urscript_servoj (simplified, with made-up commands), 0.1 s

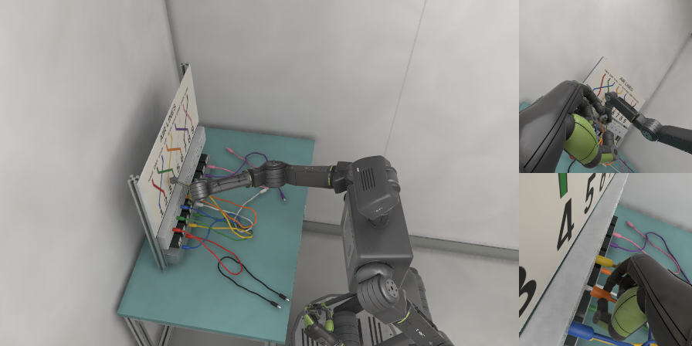R joints 74 19 -60 49 26 -103 128, 666 -311 162, 35 0 -94, -24 -97 -10, 3, tips 19 32 107, 19 56 109, 7 45 62, -10 44 56, -22 42 51. L joints -48 13 28 134 143 -62 -31, 210 181 249, 8 -99 9, -87 -11 -49, 17, tips 17 -25 106, 17 -69 108, 6 -44 75, -10 -40 66, -21 -39 59. Torso joints 456. Base. Camera 370 875 1746, 1 -64 -77, -100 0 -2
right: servoj([1.2922, 0.3375, -1.0403, 0.8544, 0.4454, -1.7933, 2.2418])
right: rq_move(247)
right: set_thumb([0.019, 0.032, 0.107])
right: set_index([0.019, 0.056, 0.109])
right: set_middle([0.007, 0.045, 0.062])
right: set_ring([-0.010, 0.044, 0.056])
right: set_little([-0.022, 0.042, 0.051])
left: servoj([-0.8416, 0.2355, 0.4959, 2.3410, 2.4883, -1.0874, -0.5326])
left: rq_move(210)
left: set_thumb([0.017, -0.025, 0.106])
left: set_index([0.017, -0.069, 0.108])
left: set_middle([0.006, -0.044, 0.075])
left: set_ring([-0.010, -0.040, 0.066])
left: set_little([-0.021, -0.039, 0.059])
set_torso([0.456])
set_base([0.000, 0.000, 0.0000])

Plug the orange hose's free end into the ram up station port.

right: servoj([1.2928, 0.3359, -1.0405, 0.8507, 0.4457, -1.7912, 2.2400])
right: rq_move(255)
right: set_thumb([0.019, 0.042, 0.101])
right: set_index([0.022, 0.041, 0.099])
right: set_middle([0.007, 0.046, 0.061])
right: set_ring([-0.011, 0.044, 0.056])
right: set_little([-0.021, 0.042, 0.051])
left: set_thumb([0.017, -0.024, 0.106])
set_base([0.000, 0.000, 0.0002])
